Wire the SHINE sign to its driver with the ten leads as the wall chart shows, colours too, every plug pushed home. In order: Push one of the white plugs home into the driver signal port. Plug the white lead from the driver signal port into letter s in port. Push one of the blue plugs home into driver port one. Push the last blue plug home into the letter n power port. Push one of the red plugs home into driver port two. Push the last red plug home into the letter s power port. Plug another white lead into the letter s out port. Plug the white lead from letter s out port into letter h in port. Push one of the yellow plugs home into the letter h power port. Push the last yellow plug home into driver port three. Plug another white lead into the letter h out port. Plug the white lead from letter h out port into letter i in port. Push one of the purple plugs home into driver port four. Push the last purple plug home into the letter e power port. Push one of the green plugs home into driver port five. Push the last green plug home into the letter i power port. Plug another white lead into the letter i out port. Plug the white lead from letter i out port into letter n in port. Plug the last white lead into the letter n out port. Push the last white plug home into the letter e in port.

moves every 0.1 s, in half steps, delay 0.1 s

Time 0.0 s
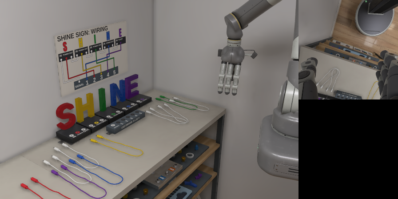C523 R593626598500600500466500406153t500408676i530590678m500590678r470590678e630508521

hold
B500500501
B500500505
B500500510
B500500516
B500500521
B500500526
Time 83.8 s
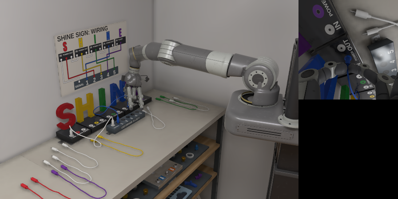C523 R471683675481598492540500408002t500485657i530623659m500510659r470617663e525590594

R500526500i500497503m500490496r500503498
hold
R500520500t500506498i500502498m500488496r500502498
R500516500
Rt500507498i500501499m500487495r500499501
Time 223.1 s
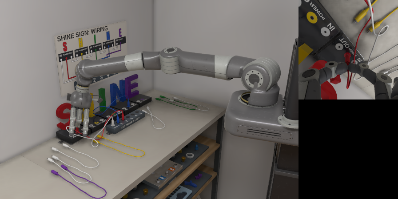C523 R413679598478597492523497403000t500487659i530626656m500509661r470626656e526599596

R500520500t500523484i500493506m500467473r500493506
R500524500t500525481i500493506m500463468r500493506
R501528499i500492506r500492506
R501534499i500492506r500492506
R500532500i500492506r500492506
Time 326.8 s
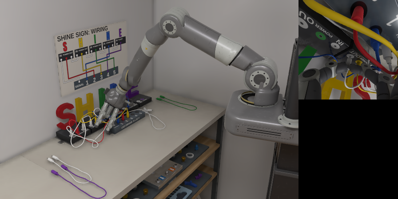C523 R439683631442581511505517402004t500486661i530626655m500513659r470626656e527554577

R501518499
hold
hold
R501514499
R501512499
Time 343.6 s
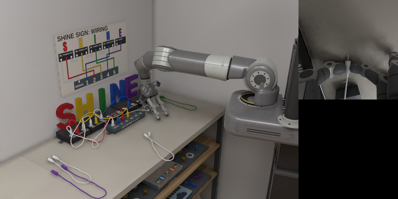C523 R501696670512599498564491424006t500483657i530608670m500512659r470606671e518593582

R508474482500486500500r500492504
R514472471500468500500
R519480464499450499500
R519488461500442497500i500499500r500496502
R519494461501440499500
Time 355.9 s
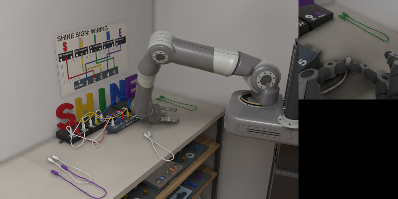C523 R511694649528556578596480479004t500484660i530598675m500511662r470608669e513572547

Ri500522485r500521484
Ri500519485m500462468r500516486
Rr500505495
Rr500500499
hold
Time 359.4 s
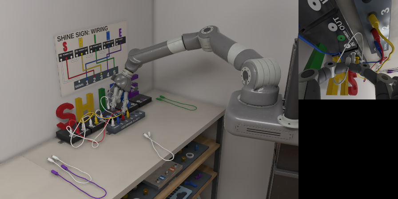C523 R447675642449582476540498408004t500484660i530626655m500511662r470623658e573588634

hold
hold
R500500500501496501500
R499502501504488504500e506522503
R499502501506486503500e506530503
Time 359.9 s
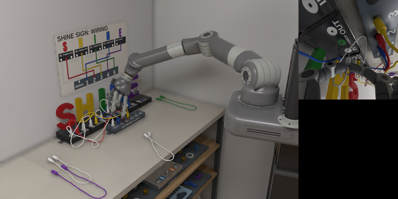C523 R447677642448582475542500409004t500484660i530626655m500511662r470623658e574591634

R500502500506486503500
R500502500506486503500
R500502500506486503500
R499504501
R499508501
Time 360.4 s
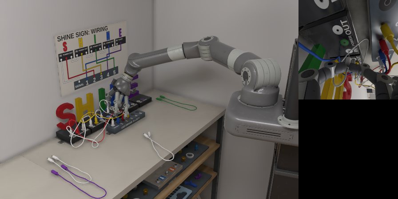C523 R447678642449582473554506416004t500484660i530626655m500511662r470623658e574596634

R501510499
R501510499
R500510500
R499510499
R500510500
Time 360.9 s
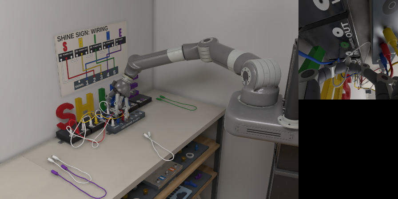C523 R447680642449582473554506416004t500484660i530626655m500511662r470623658e573597634

R500510500
R500512500
R500514500500498500500
R500514500
R501516501
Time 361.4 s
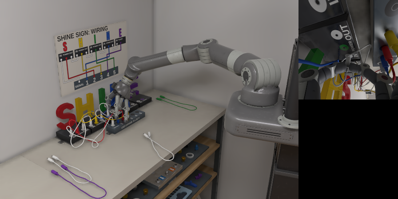C523 R447682642449581472554506416004t500484660i530626655m500511662r470623658e573599634

R500520500
R500522500
hold
hold
R500514503
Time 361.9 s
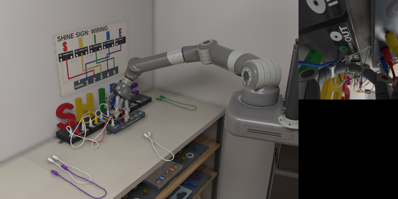C523 R447683642448581472554506416004t500484660i530626655m500511661r470623658e573600634

R500512503
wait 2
R499506501
R499502501
R499498501
R500494503500502500500
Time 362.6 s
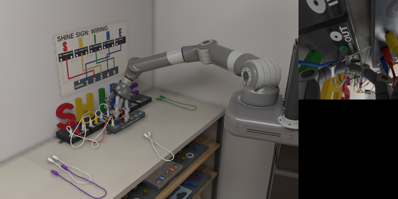C523 R447683642449582472554506416004t500484660i530626655m500511661r470623658e573599634

R500492500500512500500
R501492499497524500500
R501490499497528500500
R500490497497528500500
R500490497496528498500
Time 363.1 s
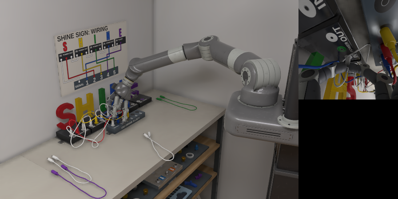C523 R447683642446582480539504408004t500484661i530626655m500511662r470623658e575591634

R502490496496528498500e502456496
R502490496497528500500e497454494
R502494496497526500500
R502500496497516500500
hold
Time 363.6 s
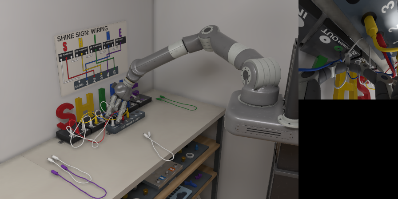C523 R447681641442581492515500401004t500484661i530626655m500511662r470623658e574580633

R501502499
hold
hold
R501508499
R501512499
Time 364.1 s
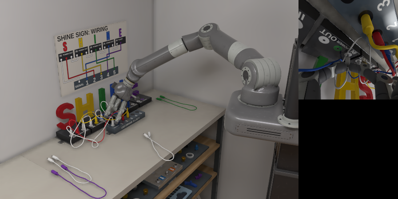C523 R447681641442581492514500401004t500484660i530626655m500511662r470623658e574581633

R500514497
R500516497
R501518499
R501520499
R501522499500500497500
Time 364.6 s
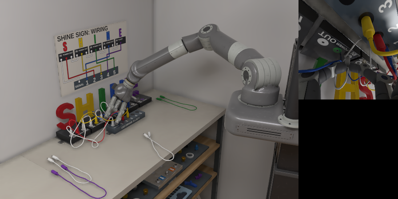C523 R447683641442581492514500401004t500484660i530626655m500511662r470623658e574582633

R501524499
hold
hold
R499514499
R499512499
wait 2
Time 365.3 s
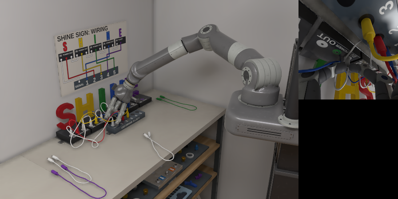C523 R447684641442581493513500401004t500484660i530626655m500511662r470623658e573582633

R500510500t500496497i500498502m500499495r500501499
R500506500t500490498m500513497
R500504500t500489497m500515496
R500498500i500500501m500514500
R500496500t500498500m500504501r500505496
R500492500m500500502
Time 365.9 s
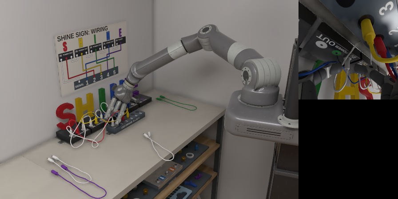C523 R447684641443582492514500401027t500474657i530625656m500524659r470622659e573582633

R506470500t500504500m500501501r500503497
R513442496t500507499i500496503m500496498r500498502
R516410485500498500500t500509498i500493506m500492496r500493506
R515394475499492499500t500499500i500500499m500498500r500499500
R507394461494470497500t500501499i500498502m500495499r500498501
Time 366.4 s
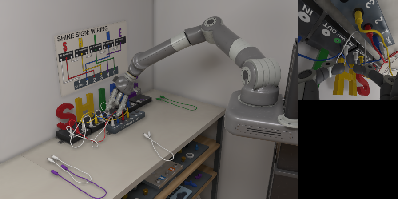C523 R450666638443582491516500401014t500481656i530620660m500519657r470620661e579569632

R502402452492448497500t500495502i500504496m500503503r500504496
R497416446492434497500
R489426434493428495500r500503498
R482438424496426496500
R480448421500428497500t500499500
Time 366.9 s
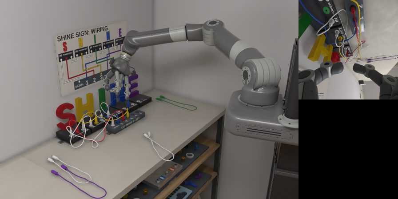C523 R449643621462582458569495427021t500477658i530624657m500521660r470625656e572577631

R478458420504432496500e401522457
R474462410513428496500e389522444
R468466391520418498500e378514422
R465474378530418500500e382508413
R463484374539422505500e402502413
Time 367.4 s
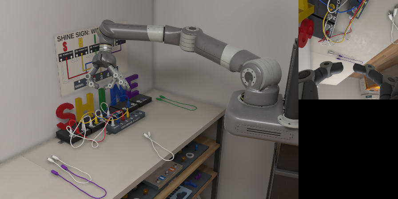C523 R443633595496590456599499490022t500476658i530624657m500521660r470625657e543581614

R465494375548430508500e423486419
R465502375553436514500e438476426
R463512374557442518500e456476434
R465522375561450523500
R466534380565456527500
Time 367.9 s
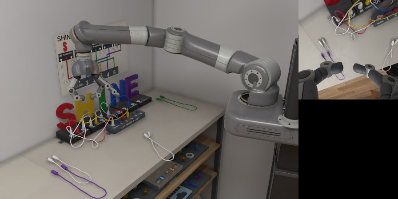C523 R433635562496600506588501548022t500476658i530624657m500521660r470625657e527575594

R466546382567460531500
R467560389565466536500e457502417
R469574398563470537500e453522407
R472590410561474534500e455544400
R471600421555478534500e458562395
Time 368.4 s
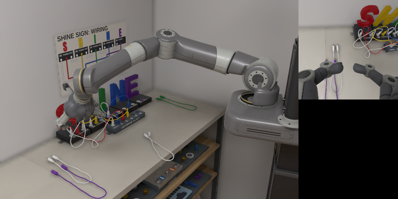C523 R423651535459574554570488570022t500476658i530624657m500521660r470625657e515578569

R474610439539484524500e467576408
R479616459521490514500e478584428
R485602481e488572454
R492578494
R497542500
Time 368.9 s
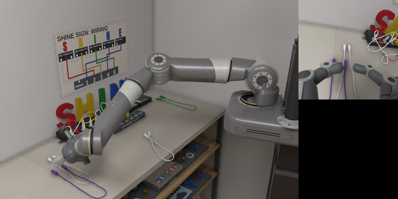C523 R417678525447557563566482573022t500476658i530624657m500521660r470625657e510597552

R501516501
hold
R501502501500500500500
R500502500
R501518504
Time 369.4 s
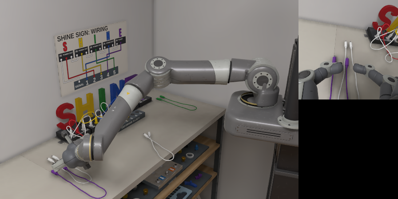C523 R417680525446556563566482573022t500476658i530624657m500521660r470625657e510598551

R502540509
R502552511e500534497
R501552513e500536497
R501544513500500500500e501528499
R495532510e500522494
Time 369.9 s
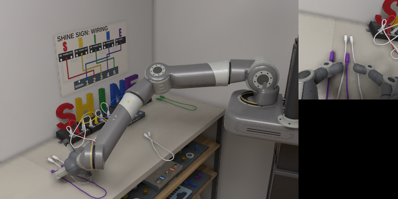C523 R418692528447556563566482572022t500476658i530624657m500521660r470625657e510606551

R488516511e500514497
R482508516e500510500
R481504520e500510503
R479504522e501508504
R484506518
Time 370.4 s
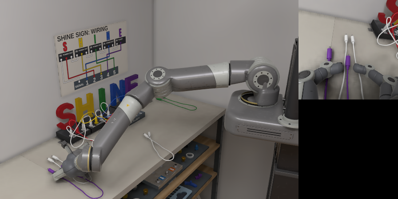C523 R413694532446557563566482573022t500477658i530624657m500521660r470625657e511608551

R491510511
Rt500499501
hold
Rt500498501
hold
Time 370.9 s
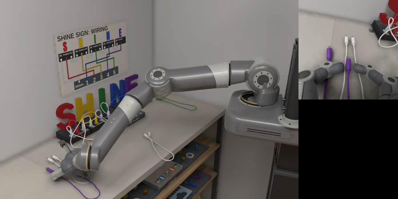C523 R412694532446557562566483573021t500477657i530624657m500521660r470625657e511608551

Rt500501501m500498500
Rt500505501m500495500
hold
Rm500495500
Rt500504500m500495500
Rt500504500m500495500
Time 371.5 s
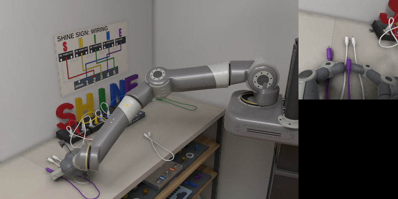C523 R412694532446557562566483573012t500480658i530624657m500515660r470625657e511608551

Rt500504500m500495500
Rt500504500m500495500
Rt500505500m500495500
Rt500501499m500498499
Rt500511493i500499502m500482489r500497503
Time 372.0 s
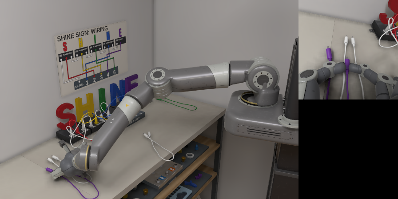C523 R412694533446557562566483573005t500483659i530624657m500511661r470625657e511609551

Rt500520487i500496504m500470477r500493506
Rt500526482i500493506m500463468r500493506
Ri500491508r500492506
Rt500526481i500491507r500492506
Ri500494504m500463468r500492506
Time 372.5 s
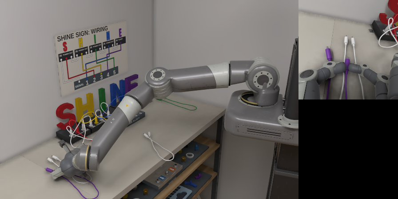C523 R412694533446557563566483573005t500483659i530614666m500511661r470616665e511609551

Ri500495504r500492505
Ri500496502r500492505
Ri500495503r500492505
Ri500515488r500513490
Ri500518486m500463468r500518485
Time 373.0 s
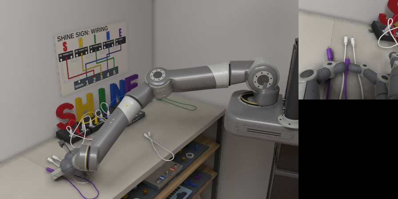C523 R412694533447556563566482573005t500483659i530609669m500510661r470613666e511609551

Ri500517486r500520482
Rr500510490
Rr500501499
Rr500497503
Rr500497503
hold
